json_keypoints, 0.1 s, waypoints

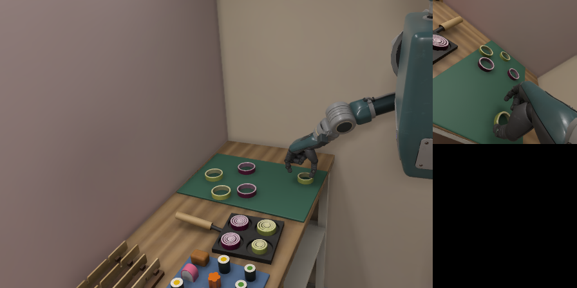R 334 -377 59, 3 -1 -100, 99 -15 3, 36, tips 15 11 124, 15 82 125, 6 43 74, -10 41 66, -21 39 59. Base. Camera 149 622 660, 38 -82 -43, -92 -38 -9
{"arm": {"points": [330.4, -376.1, 178.8, 305.8, -373.0, 58.0, 361.4, -381.6, 59.6], "thumb": [15.0, 11.3, 124.3], "index": [14.6, 81.7, 125.5], "middle": [6.5, 43.4, 74.1], "ring": [-9.5, 40.7, 65.7], "little": [-21.0, 38.9, 59.5]}, "base": [0.0, 0.0, 0.000]}

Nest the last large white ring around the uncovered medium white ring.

{"arm": {"points": [319.9, -405.9, 174.8, 294.4, -403.3, 54.1, 350.6, -412.5, 55.5], "thumb": [15.3, 11.0, 124.3], "index": [14.7, 81.8, 125.5], "middle": [6.5, 43.4, 73.5], "ring": [-9.7, 39.9, 64.2], "little": [-21.6, 38.9, 59.6]}, "base": [-0.1, -1.1, 0.000]}
